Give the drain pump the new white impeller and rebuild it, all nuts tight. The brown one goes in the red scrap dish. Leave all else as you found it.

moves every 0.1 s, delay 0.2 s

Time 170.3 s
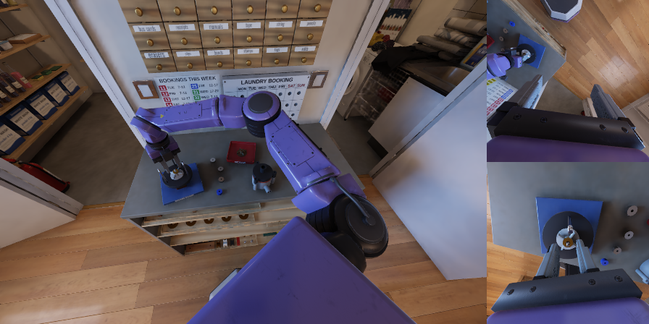C551 R430627352500600500581500559034e512559340 L389539300500600500423500436094e427513231 E460550

R526460492500492500500
R544476488500487500500
R556490484500484500500e557492515
R561505483499483500500
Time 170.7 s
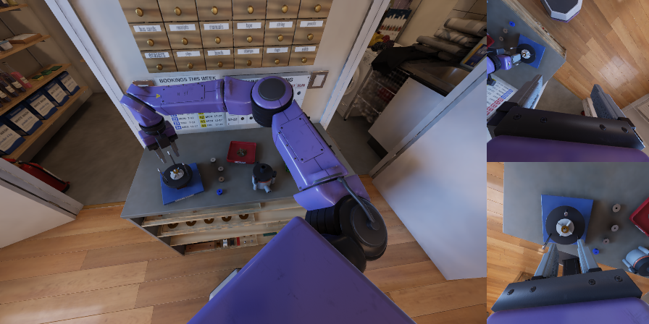C550 R435611351500600500577500563038e517551340 L389539300500600500423500436094e427513231 E460550

R561516483499483499500
R557527484499484499500
R551536484500484499500
R544545486500483499500
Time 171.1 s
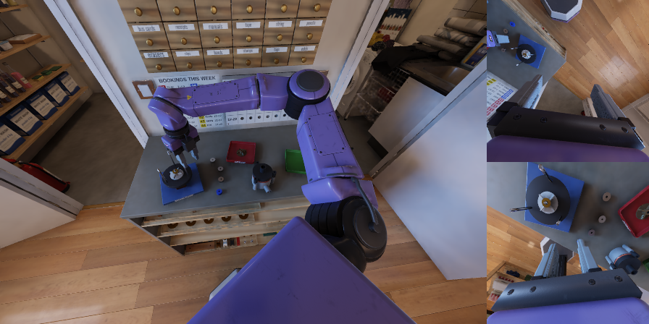C551 R455612345499600500563500578038e537549345 L389538300500600500423500436094e426513231 E460550

R537552489500483499500
R528556492499483499500
R519555495499484500500
R511550496500484500500
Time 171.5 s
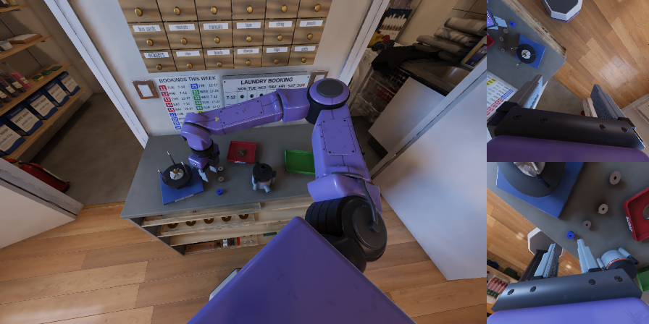C551 R470628340500600500546500589038e551554346 L389538300500600500423500436094e426513231 E460550

R506541498500484500500
R502529498500487500500
R500515500500492500500
R500505500
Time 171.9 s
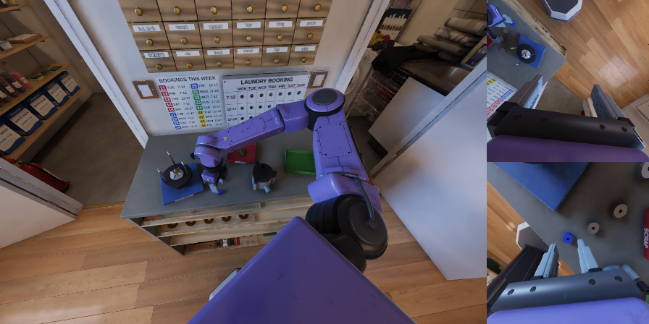C551 R475644339500600500528500596038e553561347 L389539300500600500423500436094e426513231 E460550

hold
hold
hold
R500508500
R499516500
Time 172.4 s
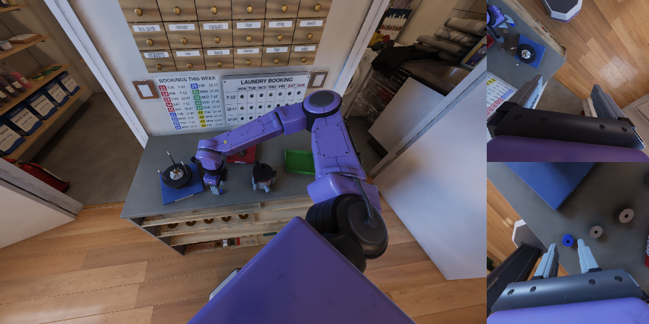C551 R475647339500600500524500597038e553562348 L389538300500600500423500436094e426513231 E460550

R500522500
R499520500
R500516500
R500511500
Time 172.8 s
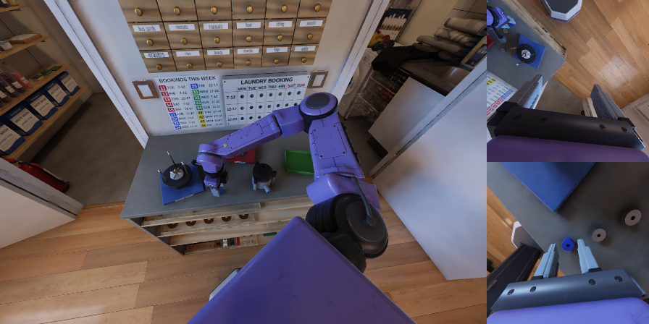C551 R475652339500600500524500597038e551564348 L389538300500600500423500436094e426513231 E460550

hold
R500502500500500500462
hold
hold
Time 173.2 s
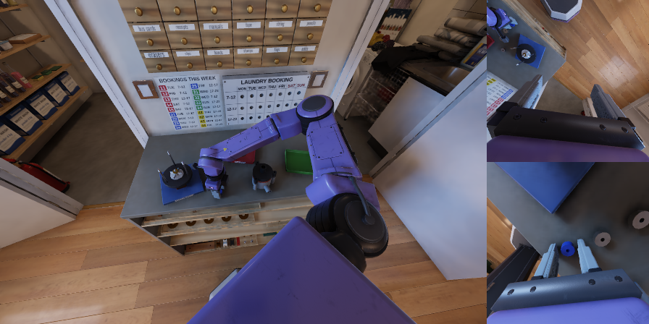C551 R474656339500600500524500597038e550566349 L389538300500600500423500436094e426513231 E460550

hold
R500499499
R500495499
R500491500
R500484500
R500478500500496500500
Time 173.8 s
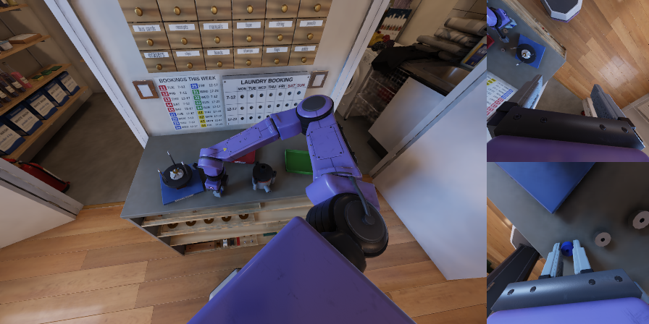C551 R474655339500600500524500597023e550566348 L389539300500600500423500436094e426513231 E460550

R499464500500476500500
R496451501500452500500
R491439503500435500500
R484434504500429500500
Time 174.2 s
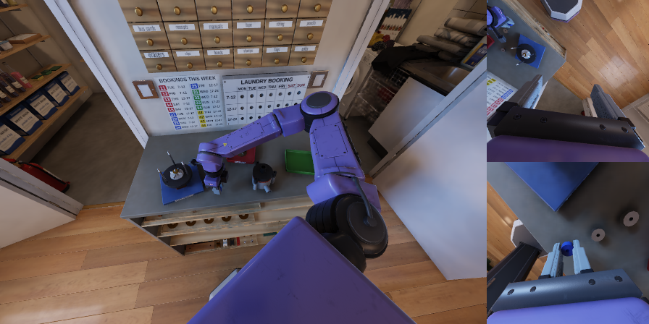C551 R474648339500600500517500599023e552562348 L389539300500600500423500436094e426513231 E460550

R474435507500428499500e484469493
R464439510500428499500
R453449513500428499500
R444459516500428500500
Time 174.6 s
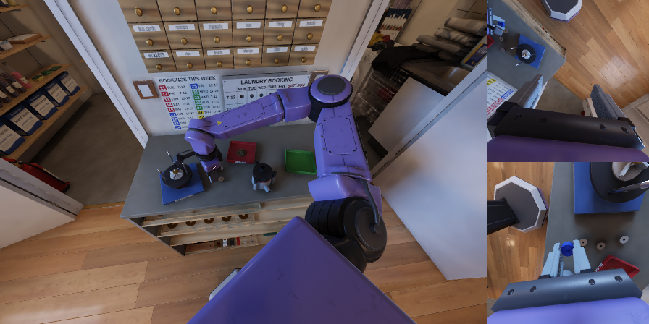C551 R470626341500600500440500580023e551551345 L389539300500600500423500436094e426513231 E460550

R436474518500428500500
R432487519500428501500
R435505518500429501500
R443519516500434501500
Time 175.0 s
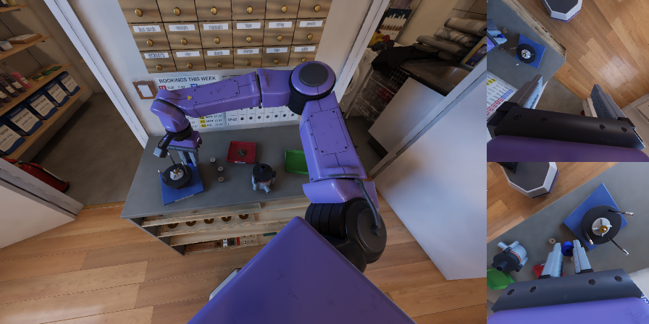C551 R452611346501600500400501507023e534544342 L389539300500600500423500436094e426513231 E460550

R463535511501453501500
R483545506501474501500
R497544503
R502536501
